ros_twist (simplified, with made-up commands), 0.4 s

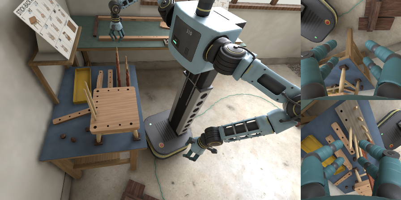R 292 -541 980, 0 0 -100, -71 71 0, 26, tips 19 -21 131, 19 21 131, -19 21 131, -19 -21 131. L 197 380 806, 15 -15 -98, 71 71 0, 50, tips 19 33 131, 19 -33 131, -19 -33 131, -19 33 131. Base. Camera 580 531 1595, -33 -54 -77, -90 43 9

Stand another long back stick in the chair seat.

right_twist: {linear: {x: 0.001, y: 0.000, z: -0.058}, angular: {x: 0.00, y: 0.00, z: 0.00}}
right_gripper: {position: 0.027}
right_thumb: {thumb_x: 0.000, thumb_y: 0.000, thumb_z: 0.000}
right_index: {index_x: 0.000, index_y: 0.000, index_z: 0.000}
right_middle: {middle_x: 0.000, middle_y: 0.000, middle_z: 0.000}
right_ring: {ring_x: 0.000, ring_y: 0.000, ring_z: 0.000}
left_twist: {linear: {x: 0.000, y: 0.000, z: 0.000}, angular: {x: 0.00, y: 0.00, z: 0.00}}
left_gripper: {position: 0.049}
left_thumb: {thumb_x: 0.000, thumb_y: 0.000, thumb_z: 0.000}
left_index: {index_x: 0.000, index_y: 0.000, index_z: 0.000}
left_middle: {middle_x: 0.000, middle_y: 0.000, middle_z: 0.000}
left_ring: {ring_x: 0.000, ring_y: 0.000, ring_z: 0.000}
cmd_vel: {linear: {x: 0.000, y: 0.000}, angular: {z: 0.000}}
